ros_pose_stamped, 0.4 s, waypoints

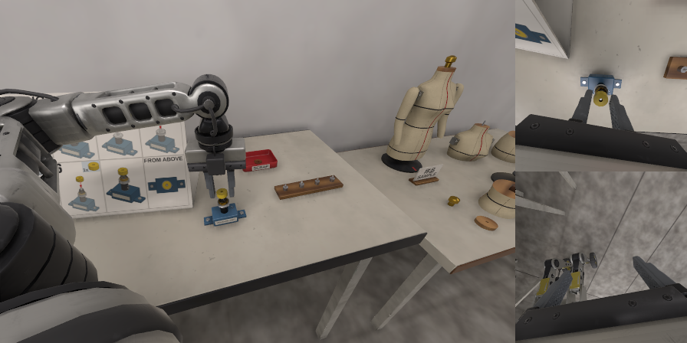R 303 -359 147, 0 0 -100, 0 -100 0, 110. L 336 333 89, 0 0 -100, 69 -72 0, 32. Base. Head 38 36. Camera 109 54 396, 64 50 -58, 61 -79 0
right_pose: {position: {x: 0.3031, y: -0.3588, z: 0.1473}, orientation: {x: 1.000, y: 0.000, z: 0.000, w: 0.000}}
right_gripper: {position: 0.1100}
left_pose: {position: {x: 0.3359, y: 0.3327, z: 0.0889}, orientation: {x: -0.928, y: -0.372, z: 0.001, w: 0.001}}
left_gripper: {position: 0.0317}
base: {forward: 0.0000, left: 0.0000, turn_left: 0.000}
head: {pan: 0.662, tilt: 0.624}

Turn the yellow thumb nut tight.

right_pose: {position: {x: 0.3031, y: -0.3587, z: 0.1475}, orientation: {x: 1.000, y: 0.000, z: 0.000, w: 0.000}}
left_pose: {position: {x: 0.3354, y: 0.3325, z: 0.0889}, orientation: {x: -0.696, y: -0.718, z: -0.002, w: 0.004}}
base: {forward: -0.0003, left: -0.0001, turn_left: 0.000}
head: {pan: 0.660, tilt: 0.624}
